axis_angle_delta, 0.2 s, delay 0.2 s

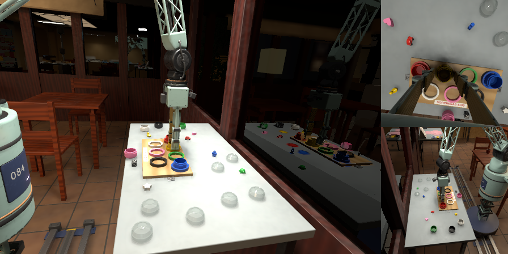R 631 202 38, 0 0 -100, 0 -100 0, 68. Base. Camera 487 -642 385, 23 92 -31, 97 -22 7

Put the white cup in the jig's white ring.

position: -0.7 1.4 3.6
